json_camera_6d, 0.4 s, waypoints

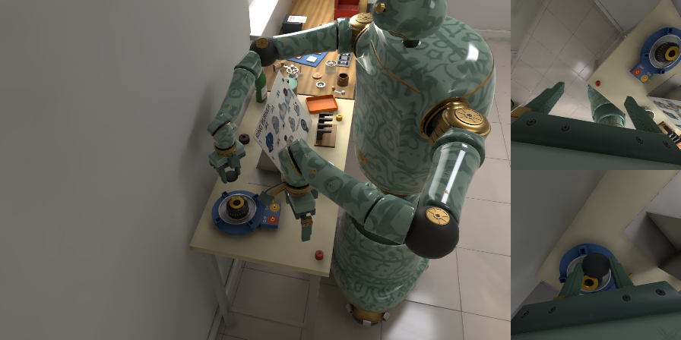R -82 18 1320, 8 67 74, 78 -50 37, 46. L 106 119 986, 7 67 74, -26 -70 67, 110. Base. Camera 1102, -7 -67 -74
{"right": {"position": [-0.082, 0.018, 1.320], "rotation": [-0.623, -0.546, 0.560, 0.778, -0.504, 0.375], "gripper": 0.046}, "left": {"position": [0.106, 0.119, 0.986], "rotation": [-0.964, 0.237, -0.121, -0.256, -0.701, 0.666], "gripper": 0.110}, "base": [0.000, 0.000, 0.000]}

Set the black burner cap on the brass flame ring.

{"right": {"position": [-0.069, 0.069, 1.281], "rotation": [-0.402, -0.655, 0.640, 0.913, -0.344, 0.221], "gripper": 0.036}, "left": {"position": [0.106, 0.119, 0.986], "rotation": [-0.964, 0.237, -0.121, -0.256, -0.701, 0.665], "gripper": 0.110}, "base": [0.000, 0.000, 0.000]}
